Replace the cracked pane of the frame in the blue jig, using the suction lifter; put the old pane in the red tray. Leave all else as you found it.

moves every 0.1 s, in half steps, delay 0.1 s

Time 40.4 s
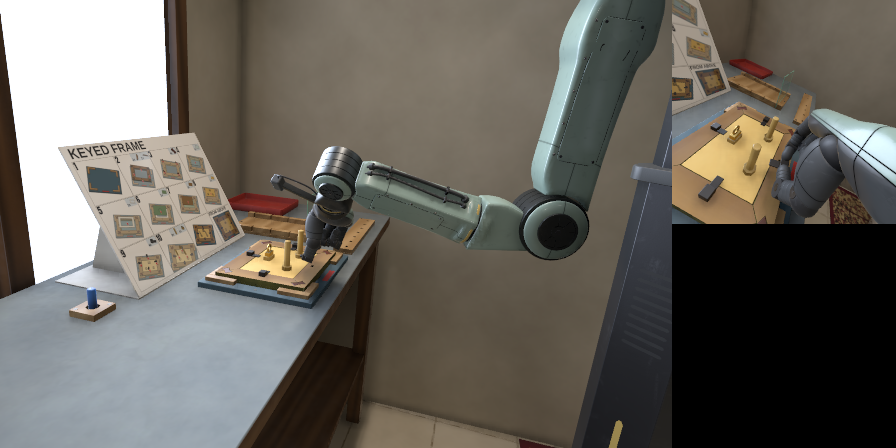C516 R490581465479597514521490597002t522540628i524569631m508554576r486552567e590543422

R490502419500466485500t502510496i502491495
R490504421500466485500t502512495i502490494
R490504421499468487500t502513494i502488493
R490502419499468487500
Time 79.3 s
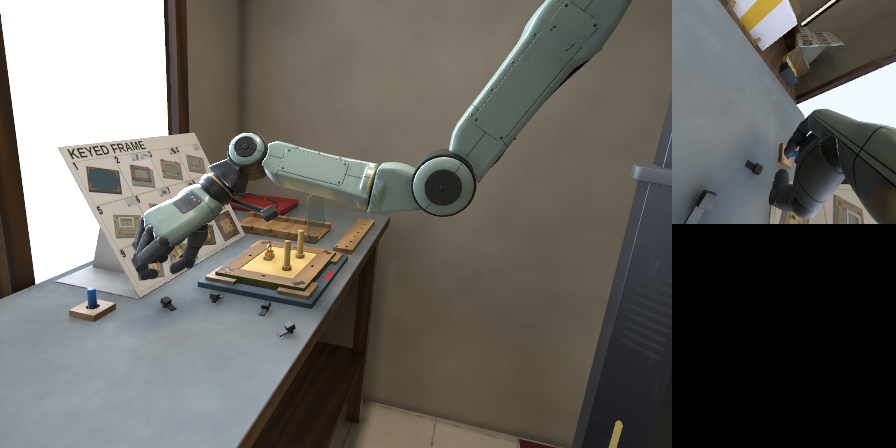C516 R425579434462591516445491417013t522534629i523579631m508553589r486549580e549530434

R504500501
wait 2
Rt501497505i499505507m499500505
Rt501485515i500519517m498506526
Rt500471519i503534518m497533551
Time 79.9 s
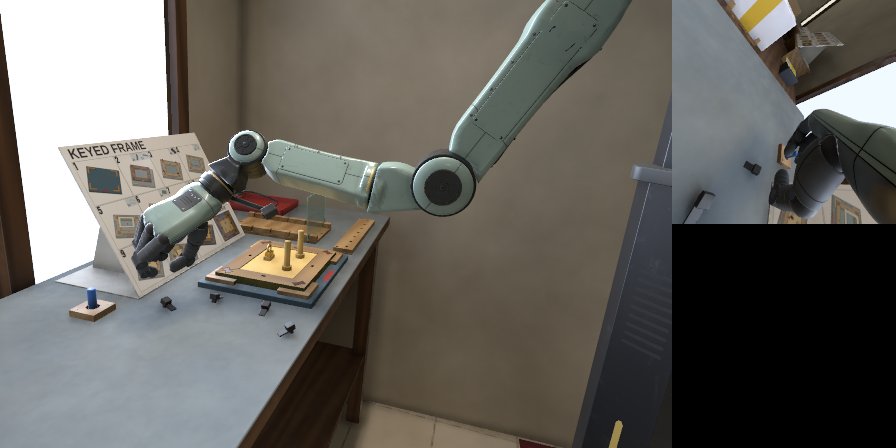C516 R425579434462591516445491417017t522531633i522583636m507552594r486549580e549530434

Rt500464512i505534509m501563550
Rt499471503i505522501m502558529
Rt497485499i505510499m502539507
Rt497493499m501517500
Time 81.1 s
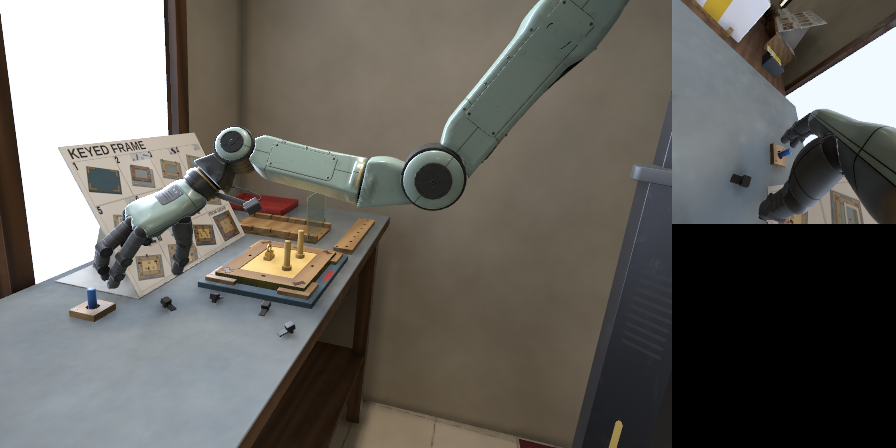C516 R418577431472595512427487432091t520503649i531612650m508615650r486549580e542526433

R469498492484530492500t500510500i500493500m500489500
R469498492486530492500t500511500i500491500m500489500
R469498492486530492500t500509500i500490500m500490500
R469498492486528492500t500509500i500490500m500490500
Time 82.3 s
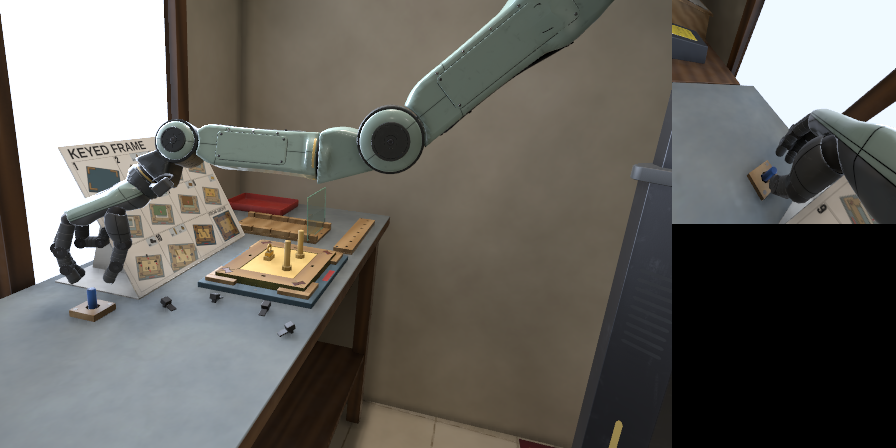C516 R400577426491599494402490484030t520532649i531581650m508580650r486549580e525513431

Rt500503500i500499500m500498500r500499500
Rt501509498i499495499m500495498r500500498
Rt500500499i500501500m500499500r500501500
Rt500496501i500501501m500502501
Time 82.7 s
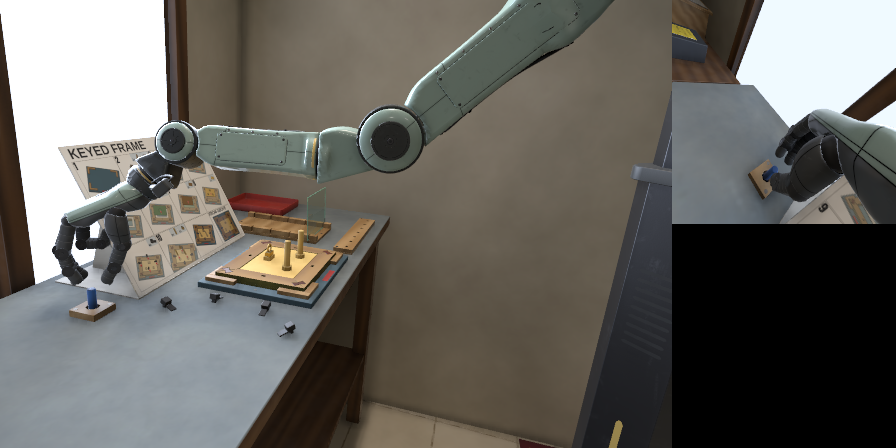C516 R400577426491599494402491484017t520540647i530577649m508576649r486548578e525513431

hold
Rr500500501
R489466501
R489466503
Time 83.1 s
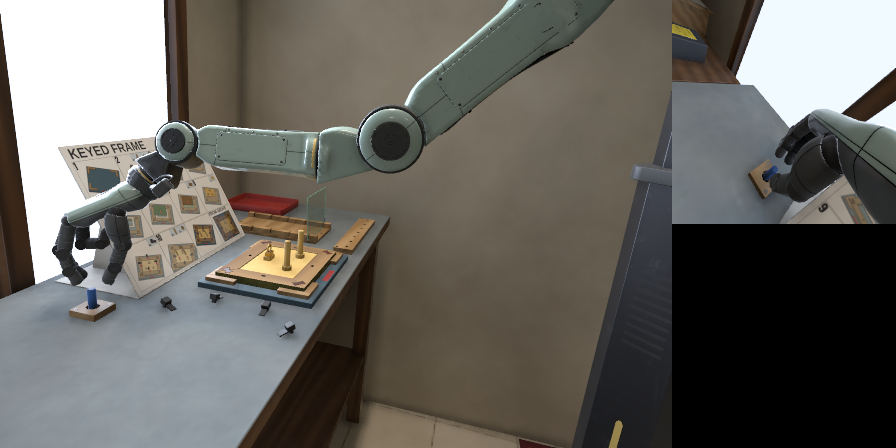C516 R400577426491599495402491484026t520533649i530579650m508578650r486549580e525513431

hold
R491466504
hold
hold
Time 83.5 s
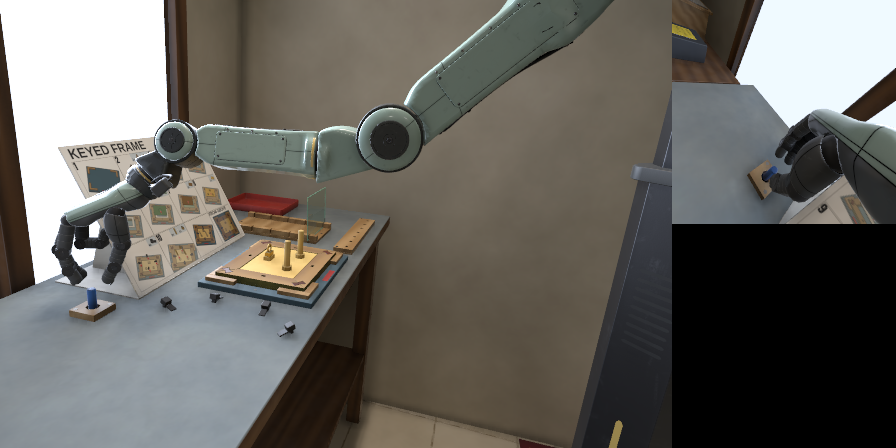C516 R400577426492599494402491484026t520533649i530579650m508578650r486549580e525513431

R489480501499502510500
R487490501
R487492503501500511500
R485486502
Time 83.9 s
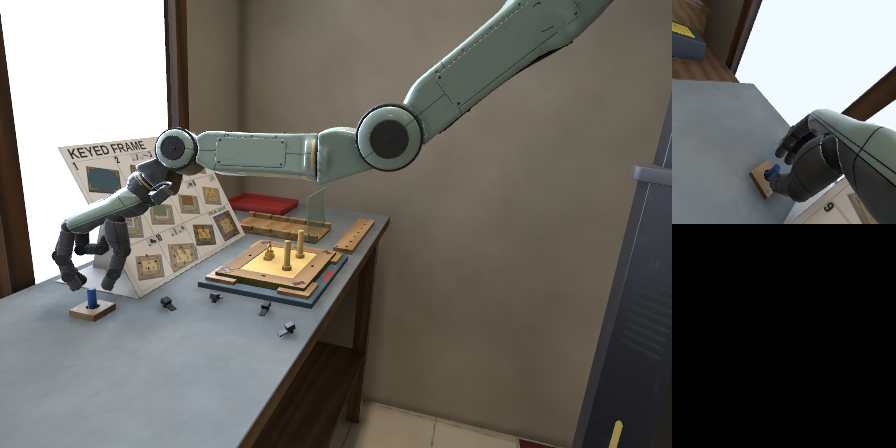C516 R400582426491599494402490484026t520533649i530579650m508578650r486549580e524512431

R487478503
R485466502501500513500
hold
R482452504
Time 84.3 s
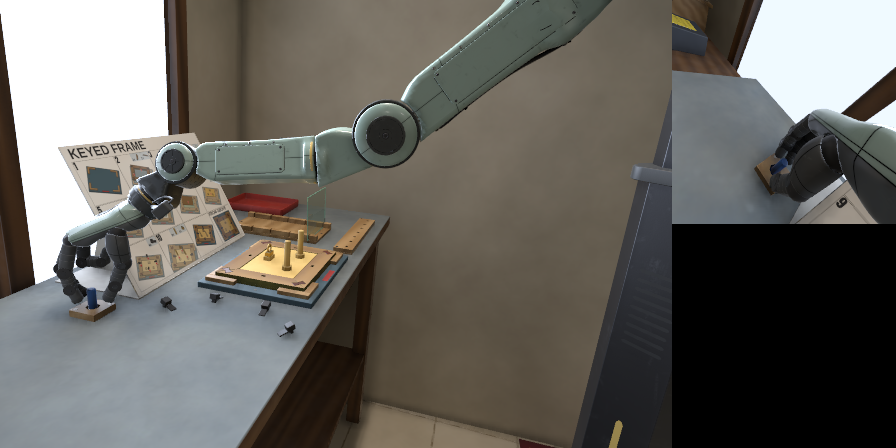C516 R400586426491599494402490484026t520533649i530579650m508578650r486549580e523511431

hold
hold
hold
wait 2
R483446502
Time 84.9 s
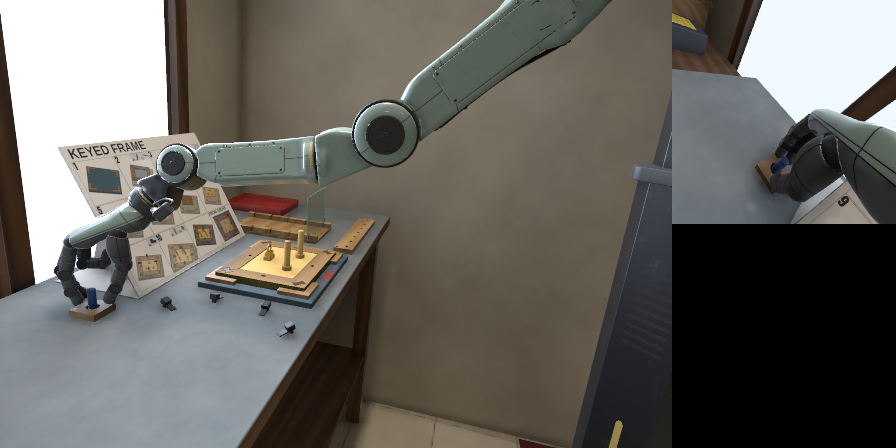C516 R400586426491599494402490484026t520533649i530579650m508578650r486549580e523511431

hold
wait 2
Rt500505500i500495500m500496500
Rt500507500i500494500m500495500
Ri500493500m500494500
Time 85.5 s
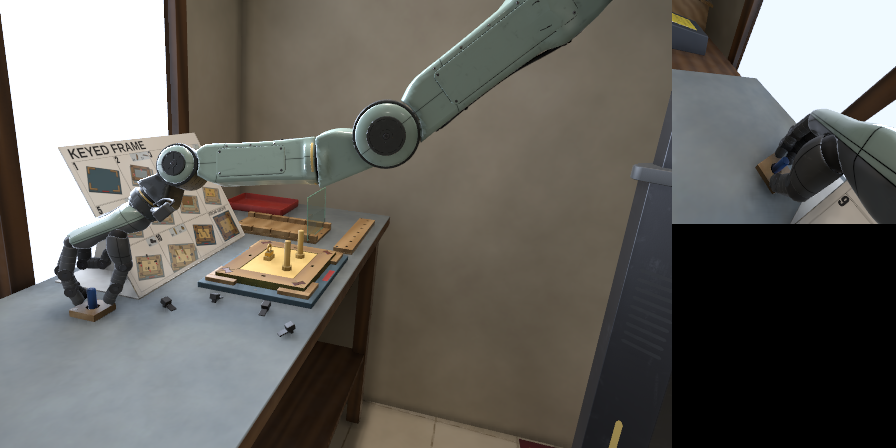C516 R400586426491599494402490484021t520536649i530576650m508576650r486549580e523511431

Rt500506500i500493500m500494500
Rt500505500i500493500m500494500
Rt500505500i500493500m500494500
Rt500501499i500498499m500494499
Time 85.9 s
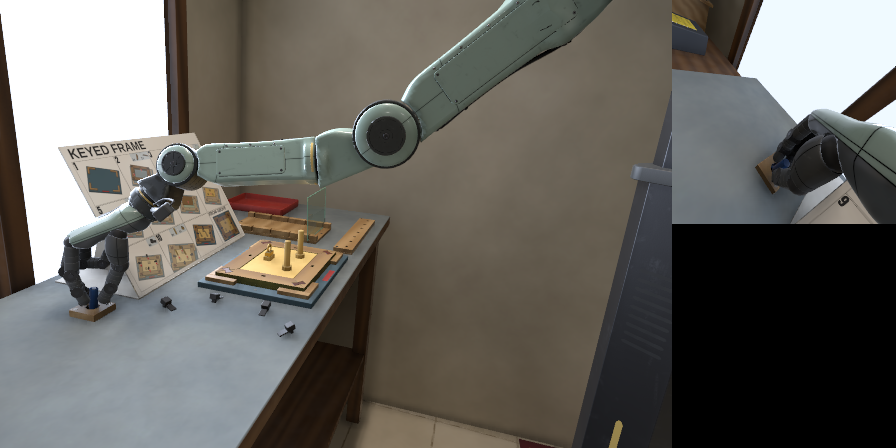C516 R400586426491599494402490484008t520542649i531569651m508569650r486549580e523511431

Rt500503499i500496499m500499499
Rt500508497i499495498m500498498r500500499
Rt501512497i499494498m500497498r500500496
R483440502
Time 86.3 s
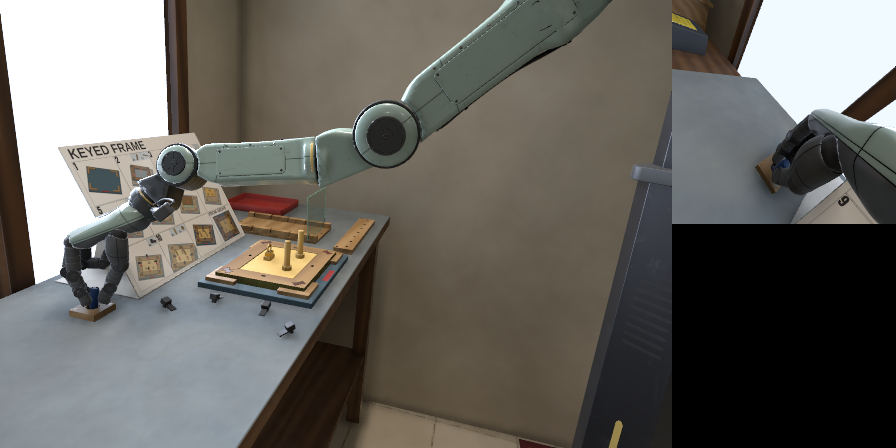C516 R400586426491599494402490484005t519543649i531566651m508567650r486549580e523511431

R485430502501500511500r500500496
R489420503502500509500r500500497
R495410505500500506500r500500497
R504412509500502506500m499495498r500501497
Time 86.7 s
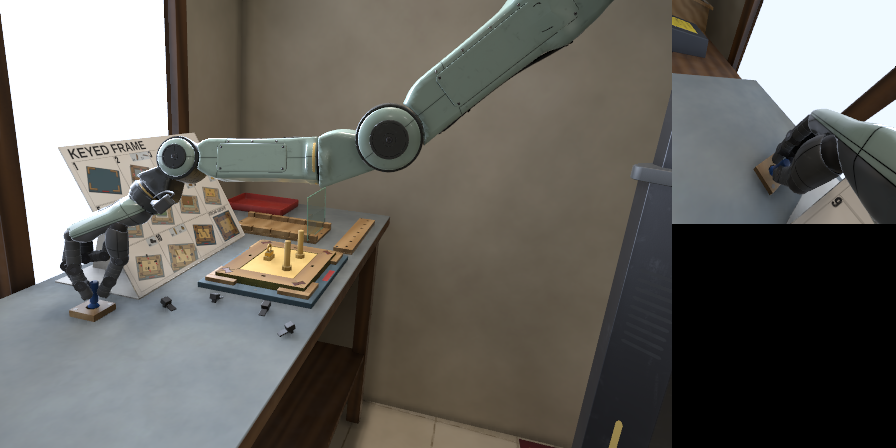C516 R401581426491599494402491484003t519544649i531566650m508567650r486549574e526514431

R522432520499506504500t502511497i498494498r500501497
R537450531499508502500t502512496i498493498m499494498r500501497
R547462539502508501500t502513496r500501497
R565480550500510500500i498492497r500501497
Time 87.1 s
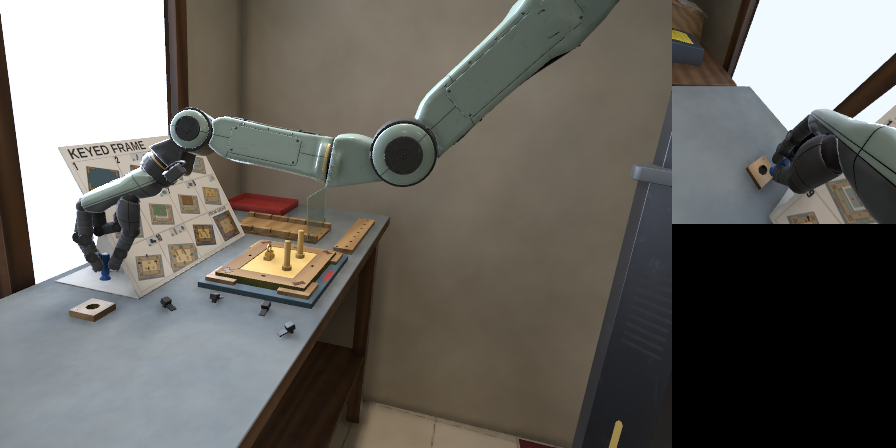C516 R407569430490599495401490488002t520545649i531566651m508567650r486550570e534521432

R584498559499514498500m500495497r500501498
R590504565501516496500r500501499
R592504568501516496500
R592506568501516498500
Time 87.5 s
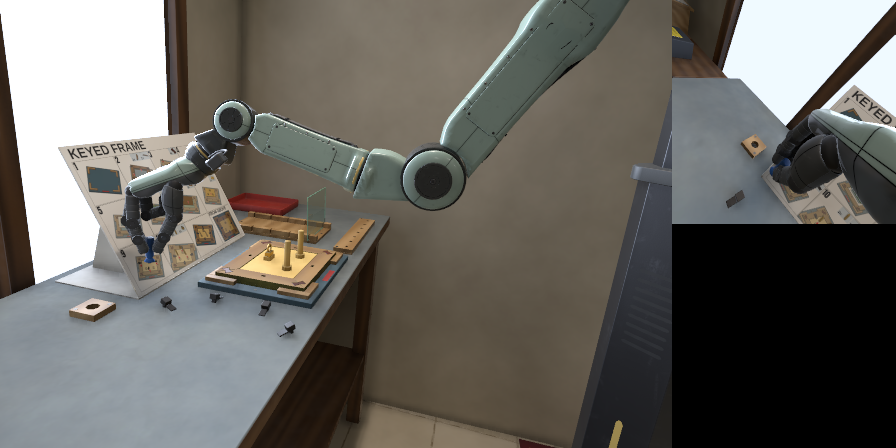C516 R424567443490599497401490499002t520545649i531566650m508567649r486552568e550531434

R590504565501514498500
R592504566499514496500
R592504568499516496500
R592506568501516496500
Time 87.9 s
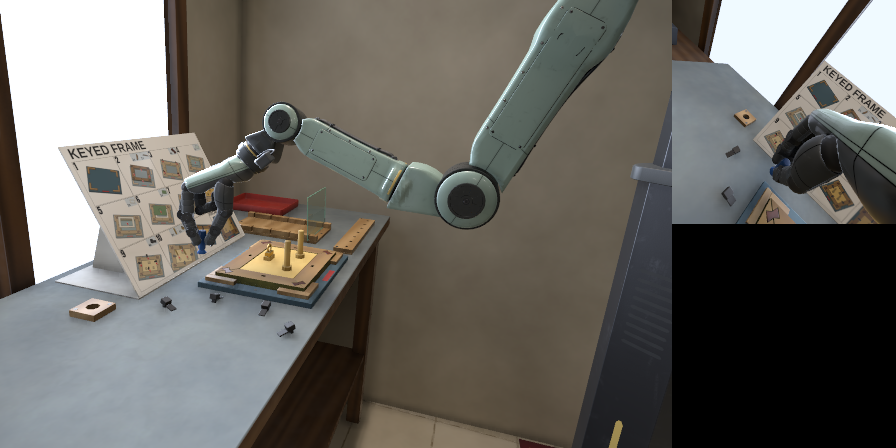C516 R444567457491600498401491510002t520545649i531566650m508567649r486552568e565537434

R592506568501516496500
R592504568501516498500
R590506565501516498500
R587512562501514496500
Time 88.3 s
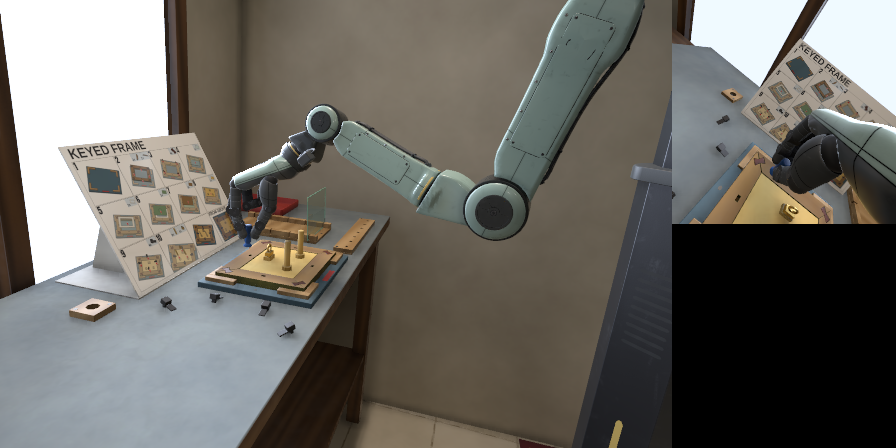C516 R461567469491600499402491520002t520545649i531566650m508567649r486552568e574540434

R578518556499512496500
R550526536499508498500
R521530516501504498500
R505524505
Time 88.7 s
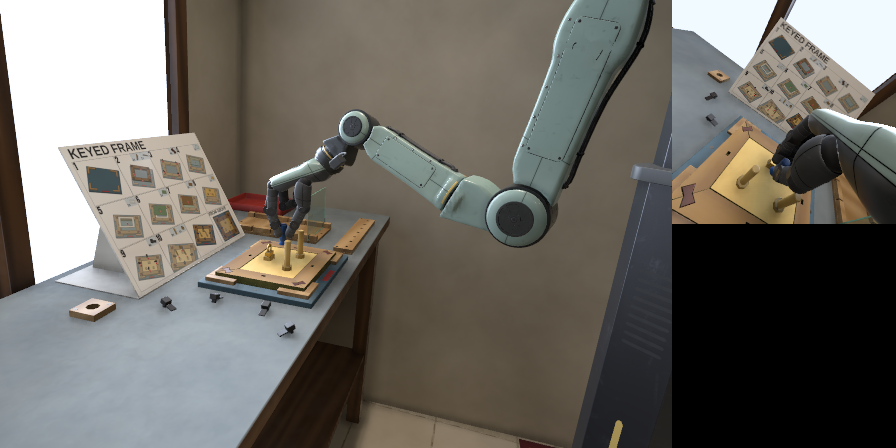C516 R476571480492600499404492528002t520545649i531566650m508567649r486552568e583542431

R503514503
R504508501
hold
hold
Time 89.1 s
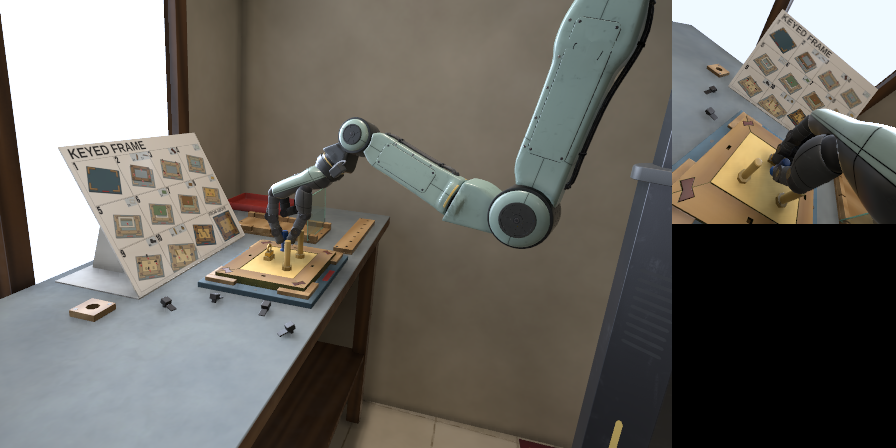C516 R476574480493600500404493529002t520545649i531566650m508567649r486552568e584542431

hold
hold
hold
hold
hold
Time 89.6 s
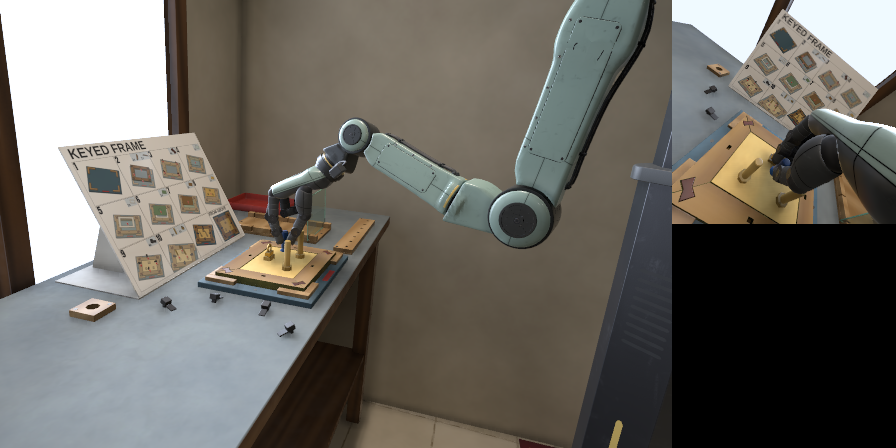C516 R476574480493600500404493529002t520545649i531566650m508567649r486552568e584542431

R505504505
R505506505
hold
hold
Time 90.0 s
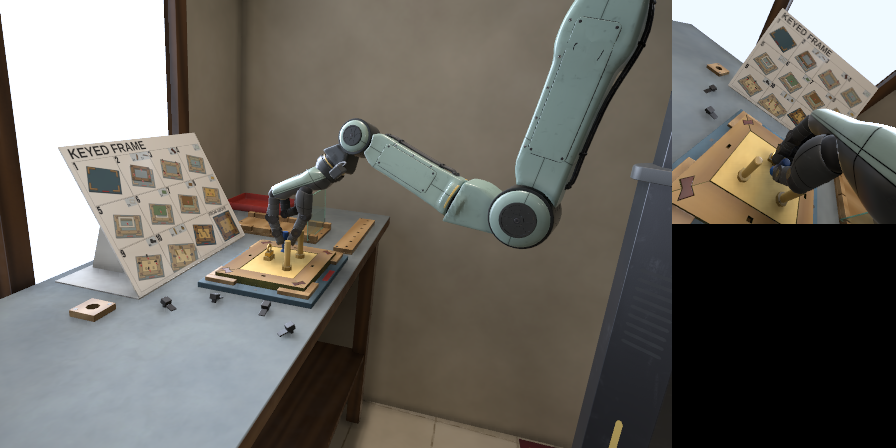C516 R476574481493600500404493529002t520545649i531566650m508567649r486552568e584542431

hold
R504518501499500498500
R502532501497500497500
R501532502
R501522502498500499500
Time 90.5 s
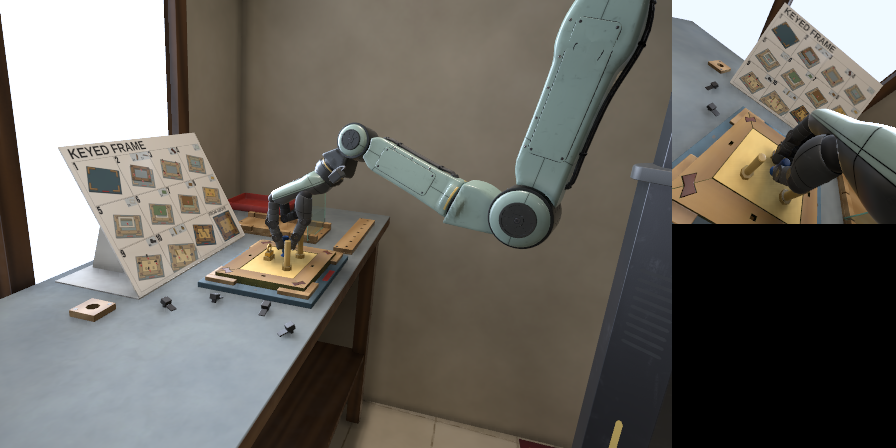C516 R476578480494600499404495529002t520545649i531566650m508567649r486552568e583542431

R504514501499500498500
R504508501
hold
hold
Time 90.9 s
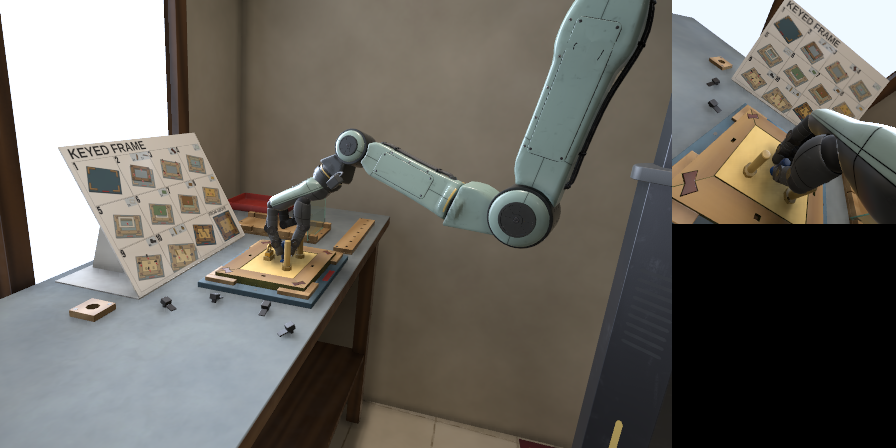C516 R476580480495600498404496529002t520545649i531566650m508567649r486552568e583542431

R503504503
R504498501
R504492501
R503484503
R503478503
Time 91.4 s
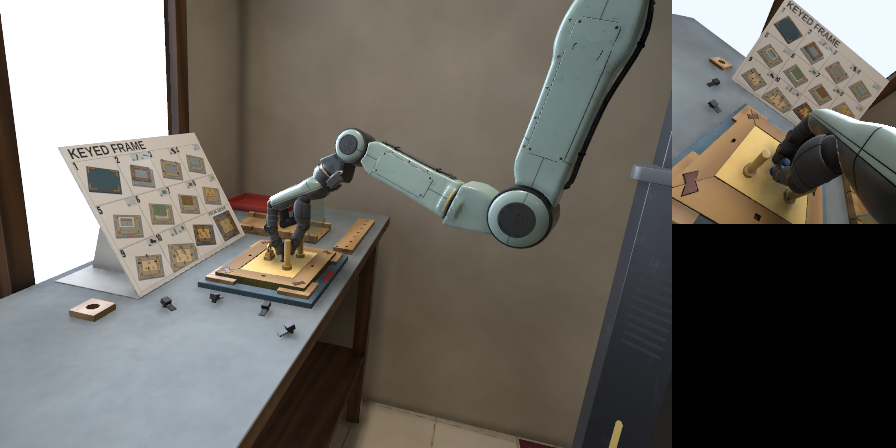C516 R476579480495600498404496529002t520545649i531566650m508567649r486552568e583542432

R501476498
R487484472t501512496i498492497m500496499
R470496442499500502500
R461502421
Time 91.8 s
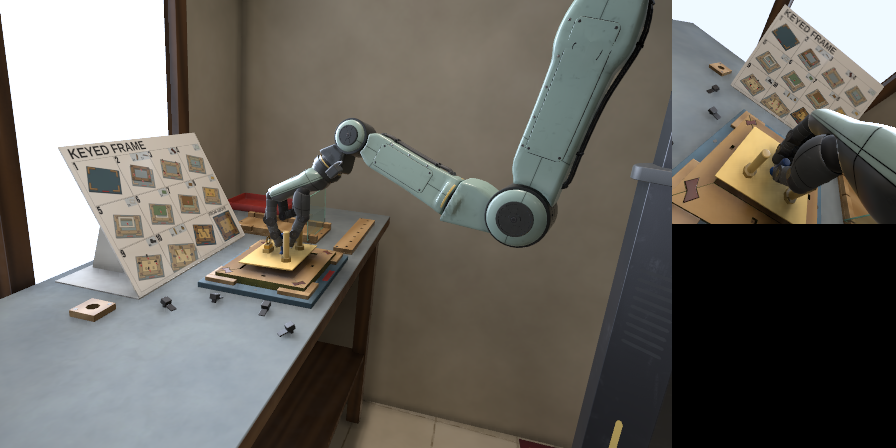C516 R474575478495600498404496529002t519545649i531566650m508567650r486552568e582542431

R455502412
R454502407499498502500
R454502409
R455502412499500504500
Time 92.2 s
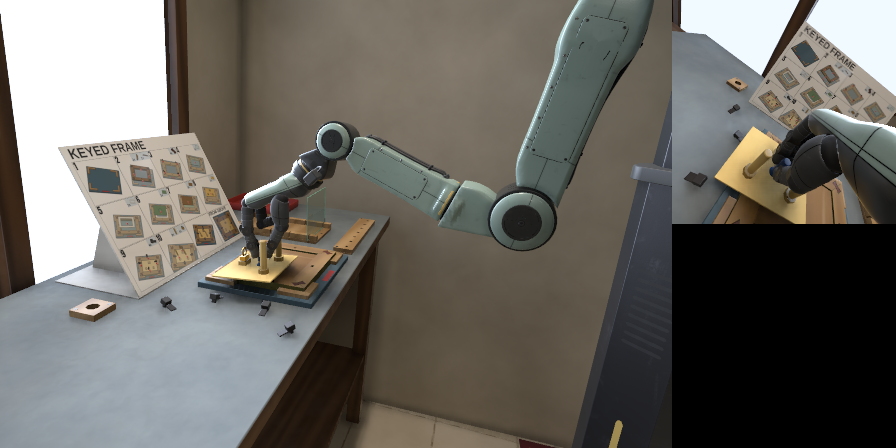C516 R463575456494600499404495528002t519545649i531566650m508567650r486552568e580542427

R455502412
R454502409499500504500
R454502409
R454502409501500502500
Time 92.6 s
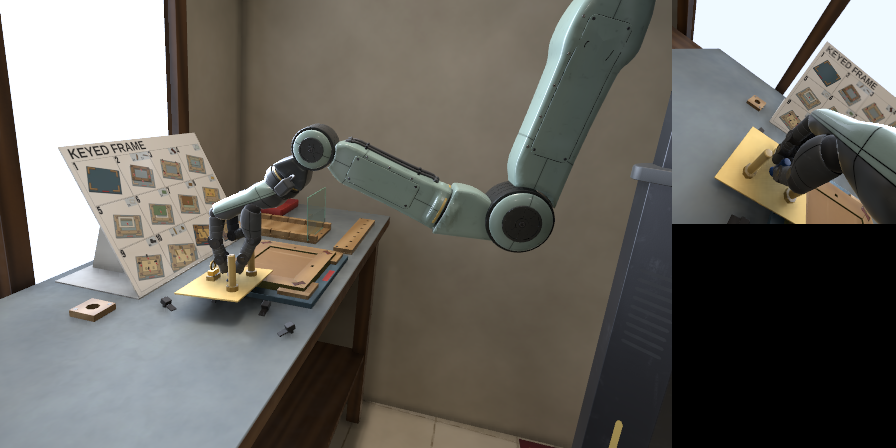C516 R454575438493600499404493529002t519545649i531566650m508567650r486552568e576541425

R454500409
R454500409499498504500
R455504413
R458516418499500502500
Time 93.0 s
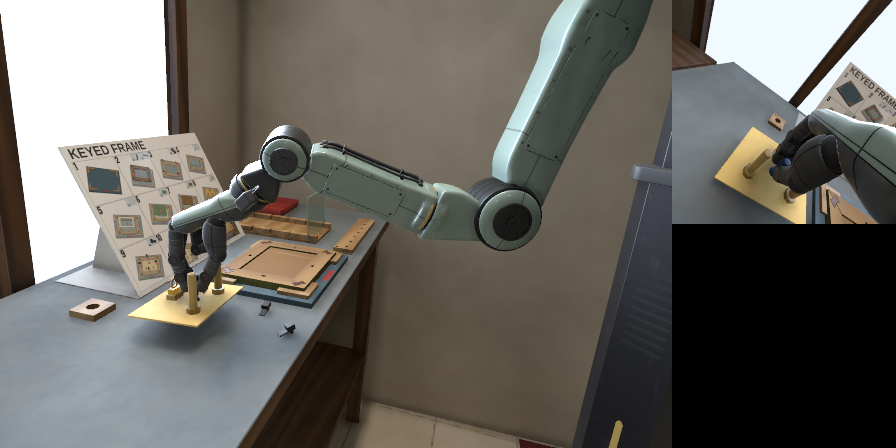C516 R442576415491600499404492528002t519545649i531566650m508567650r486552568e565538419

R463530428499500502500
R479540455t502512496m500494497
R496540484
R504530501
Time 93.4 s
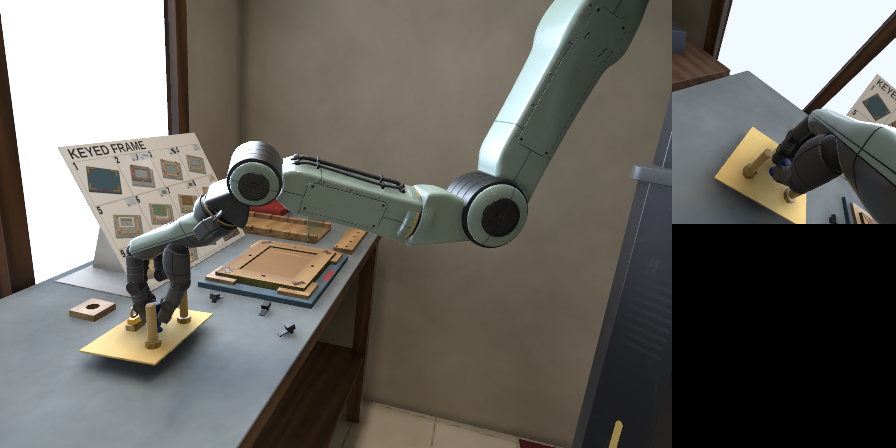C516 R434583402491600500404491528002t519545649i531566650m508567650r486552568e560536415

R505518505
R503510505
R501506502499500502500
hold
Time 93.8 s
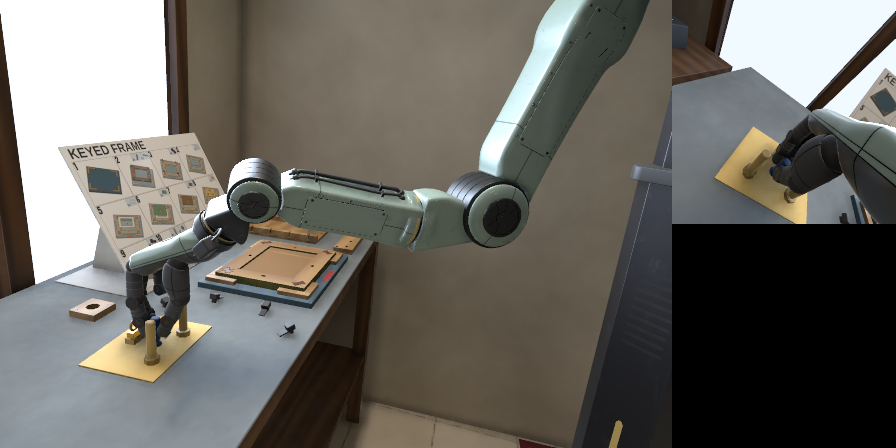C516 R435586402490600499404491528002t519545649i531565650m508567650r486552568e561536416

hold
R508504500503502513500
R515504500508502525500
R519504499511500530500
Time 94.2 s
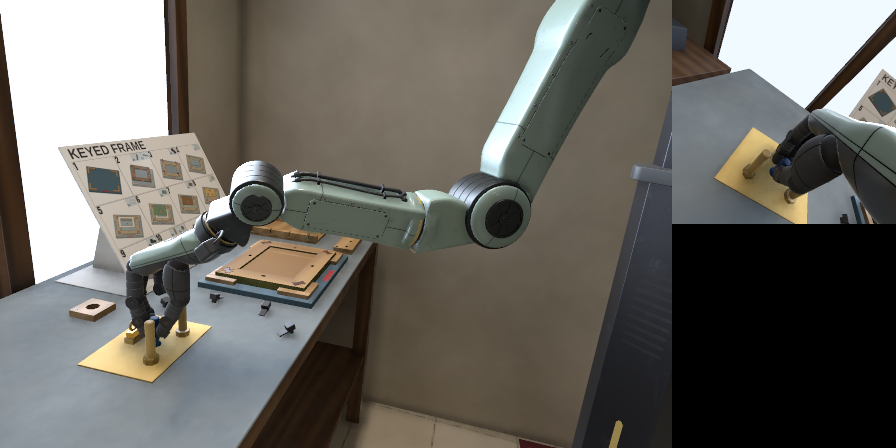C516 R435586402483599501406484529002t519545648i531566650m508567650r486552568e566538416

R518504496509500529500
R513504497508500525500
R511506499505500520500
R506504500503500511500
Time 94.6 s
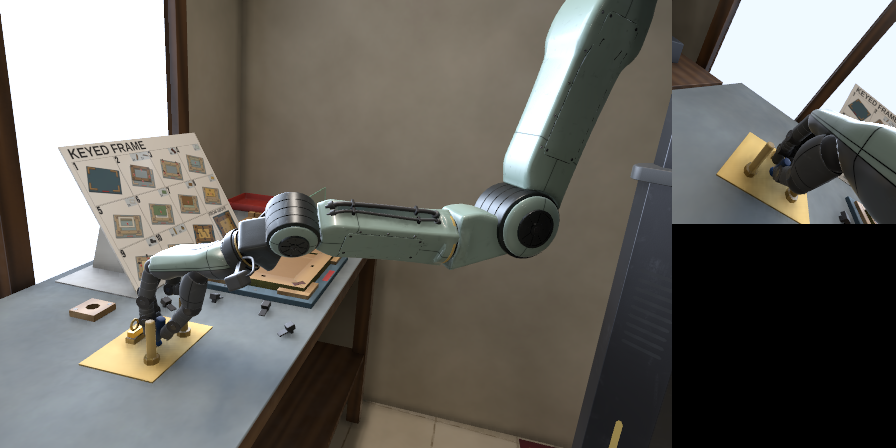C516 R437586401464593507411464527002t519545648i531566650m508567650r486552568e575541417

hold
R504496501
R504486501
R502472501
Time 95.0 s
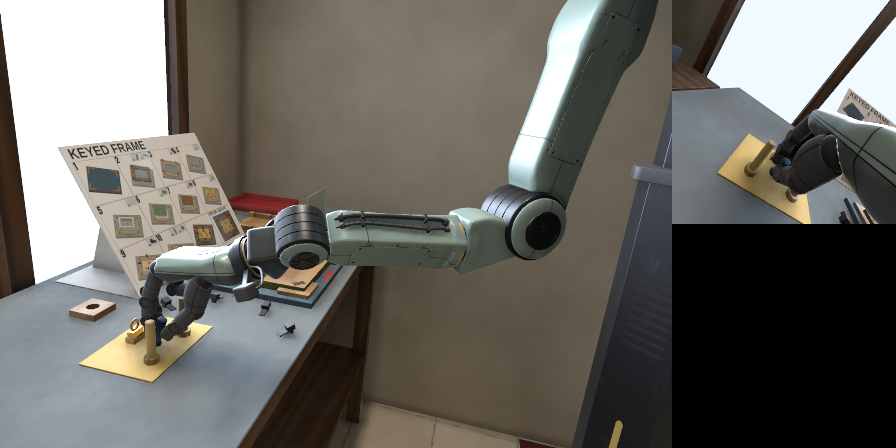C516 R437585401462592508412461527002t519545648i531566650m508567650r486552568e576541417

R503456503
R507436514
R515428531499500498500
R528450559498500493500
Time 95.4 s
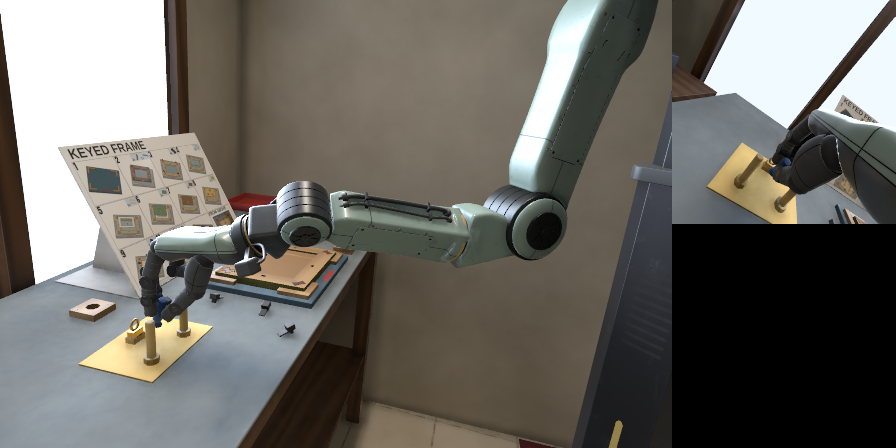C516 R438574403462592508412461527002t519545648i531566650m508567650r486552568e577541417

R540478585497500489500
R545496597497500489500
R546500599497500489500
R548504600497500487500
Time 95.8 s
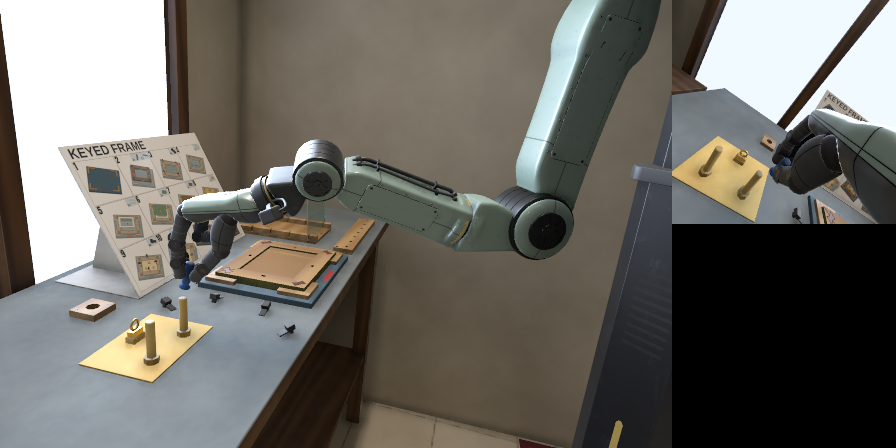C516 R446569421469595505409468527002t519545648i531566650m508567650r486552568e583542421

R546502599497500489500
R547502597497502489500
R546502599499502489500
R544502599499500487500
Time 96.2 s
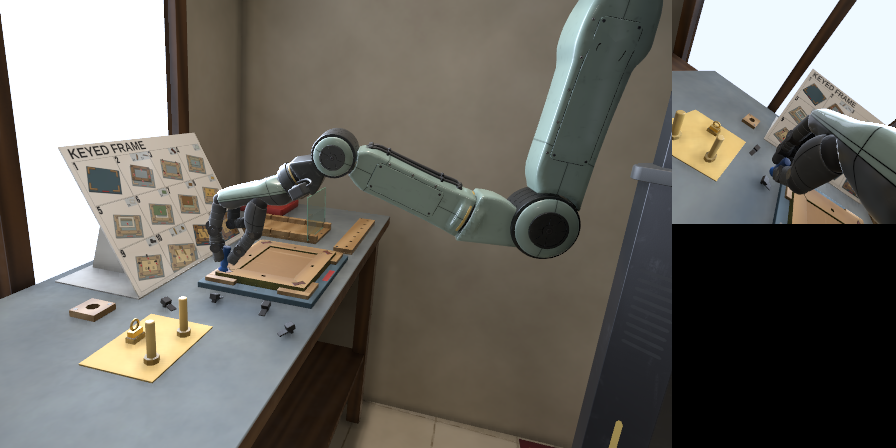C516 R456569442477597503407477528002t519545648i531566650m508567650r486552567e586543424

R544502599497500487500
R546500599497502489500t503512497i498491497m500495498
R546502599497502489500
R547506597497500487500
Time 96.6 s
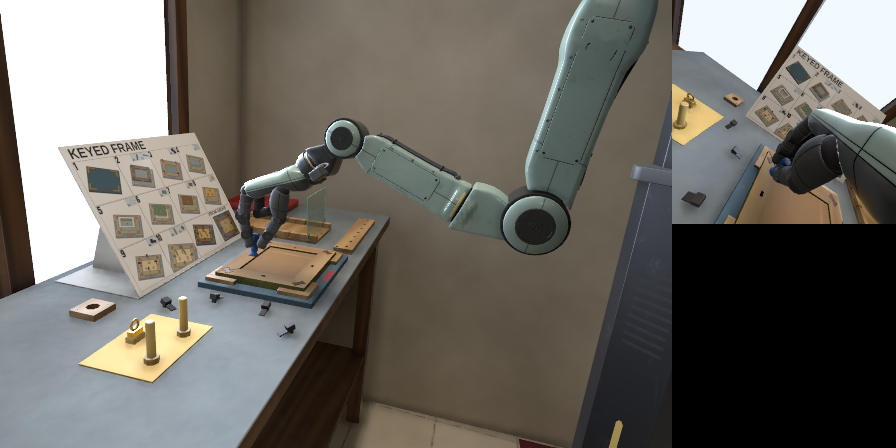C516 R466569463485599501405485528002t520545649i531566651m508567650r486552568e584542428

R544514592499500487500
R532538566500500492500
R519562536500500494500
R510554515
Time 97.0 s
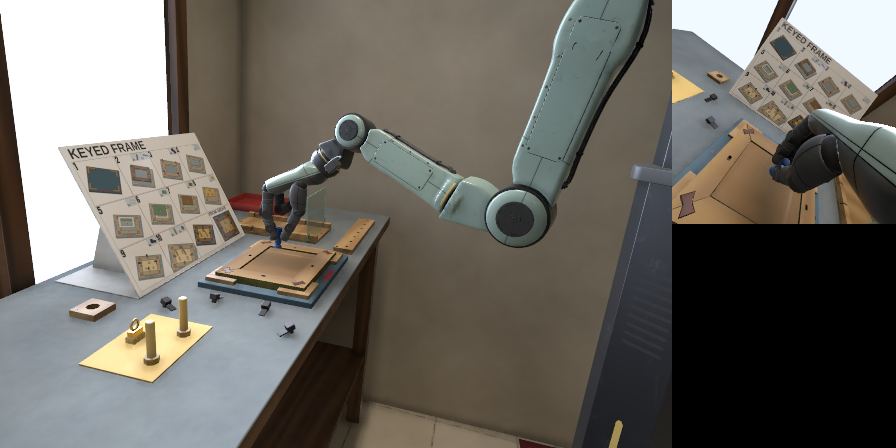C516 R474575480492600499404493528002t520545649i531566651m508567650r486552568e582542432

R505534505
R502518501
R502510499
R504508499
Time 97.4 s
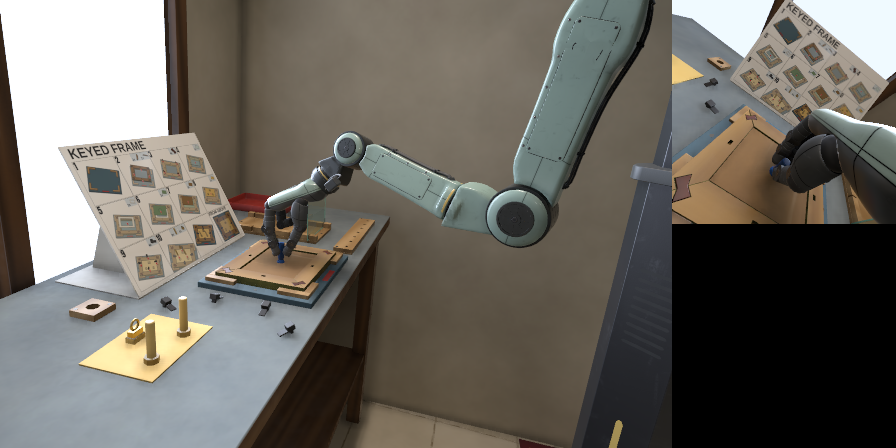C516 R474581481493600499404494528002t520545649i531566651m508567650r486552568e583542432

R504508501
hold
hold
R504502501
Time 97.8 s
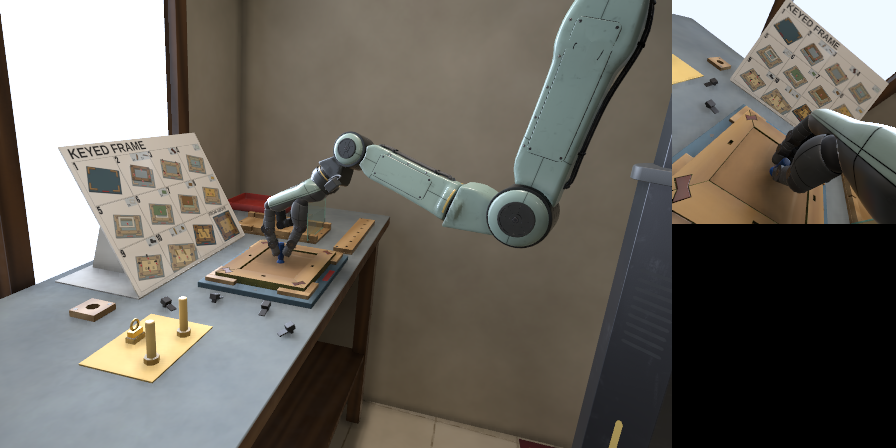C516 R474581481493600500404493528002t520545649i531566651m508567650r486552568e583542432

R504498501
R504492501
R504484501
R503478503
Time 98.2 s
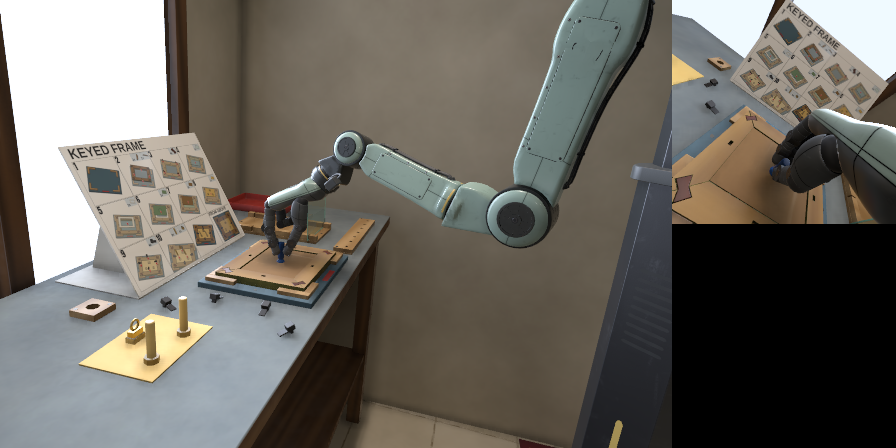C516 R474579481493600500404494528002t520545649i531566651m508567650r486552568e583542432

R503476497
R498486468
R495498434
R493502409
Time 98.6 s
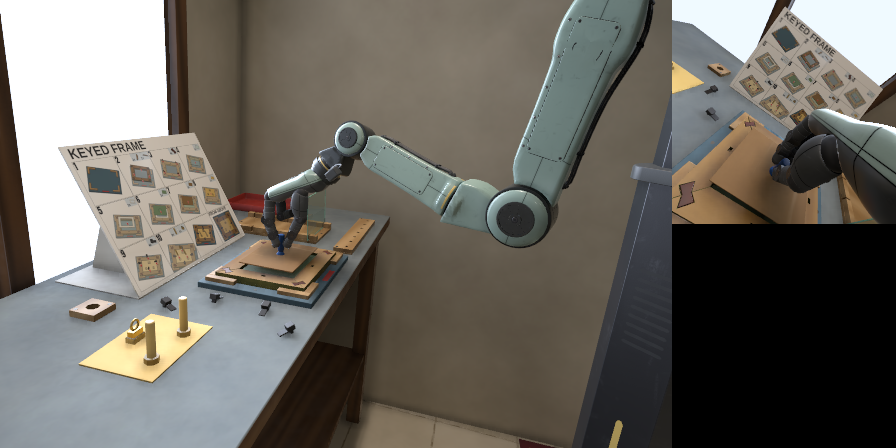C516 R474575478493600500404494528002t520545649i531566651m508567650r486552568e583542431

R494502399
R492504397498500501500
R491504400
R491504400
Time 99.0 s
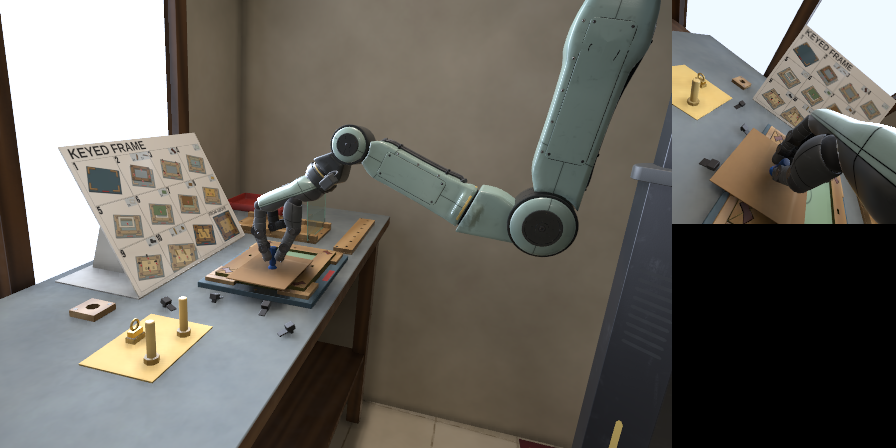C516 R472575456493600500404493529002t520545649i531566651m508567650r486552568e589543425

R492502398
R492502398
R492504398
R492504398
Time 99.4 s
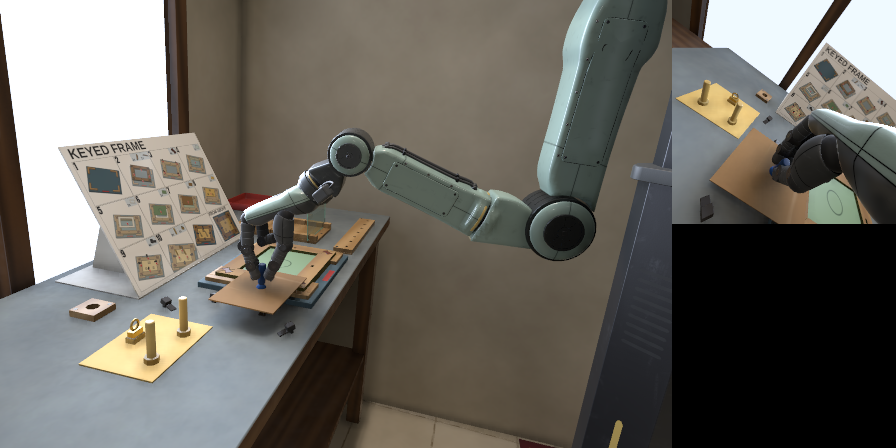C516 R469576431493600500404493529002t520545649i531566651m508567650r486552568e592543422

R492504398
R490502398
R490506398
R492516405
